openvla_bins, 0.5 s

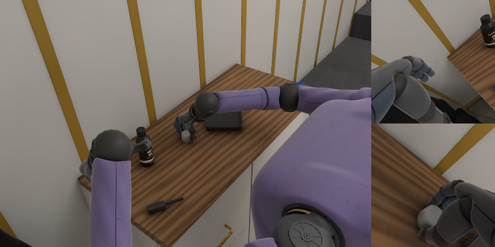R 5 41 1249, 9 78 61, -62 -44 65, 36, tips 17 14 105, 26 66 107, 7 66 107. L -180 140 814, 8 78 62, 75 35 -55, 83, tips 17 11 104, 26 -92 107, 7 -92 107. Camera 822, -8 -78 -62

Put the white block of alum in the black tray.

128 128 128 128 128 128 53 130 149 122 128 114 123 128 121 126 128 128 128 128 128 128 255 128 128 128 128 128 128 128 128 128
